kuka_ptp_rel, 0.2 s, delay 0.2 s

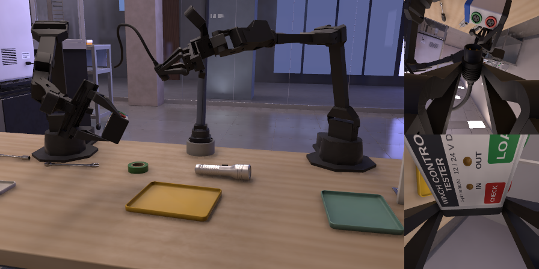R joints 17 5 115 78 57 -35, 416 -185 186, 12 90 -42, -19 44 88, 65. L joints 52 16 74 56 38 -50, 346 -68 322, 7 -93 -36, 97 16 -21, 23. Camera 1285 108 395, -97 -8 -25, -8 100 1

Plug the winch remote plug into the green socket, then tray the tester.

R: PTP_REL {A1 2.73, A2 -1.05, A3 3.70, A4 10.47, A5 -0.83, A6 -2.41}
R: GRIP(59.1)
L: PTP_REL {A1 -0.07, A2 0.88, A3 1.60, A4 15.00, A5 0.45, A6 -15.63}
L: GRIP(12.6)
